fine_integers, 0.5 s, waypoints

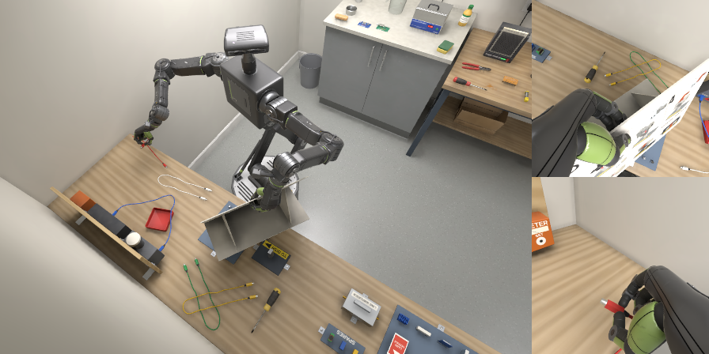R 572 -246 164, 38 22 -90, 60 -79 6, 1, tips 18 36 105, 18 58 108, 6 45 61, -11 44 55, -23 42 50. L 410 501 406, 23 -66 -71, -49 -71 50, 0, tips 17 -42 121, 24 -56 124, 6 -53 122, -10 -44 56, -22 -42 51. Base. Camera 661 942 1364, -31 -43 -85, -76 65 -5
57222,-24634,16442,-28161,-9694,-6736,59,1833,3596,10545,1837,5782,10763,646,4527,6124,-1055,4372,5472,-2276,4218,4987,40961,50130,40597,23718,-5341,5191,0,1686,-4213,12147,2426,-5585,12366,554,-5303,12168,-1022,-4374,5583,-2200,-4187,5101,0,0,0

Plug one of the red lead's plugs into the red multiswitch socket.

57644,-24576,16232,-28166,-9692,-6675,0,1927,4945,9755,2222,4168,9604,643,4585,6063,-1060,4384,5522,-2174,4259,4989,41468,50192,40445,23704,-5299,5124,0,1992,-8806,8334,1899,-3497,11268,442,-3379,10917,-1009,-4385,5644,-2137,-4109,5180,9043,1615,1242
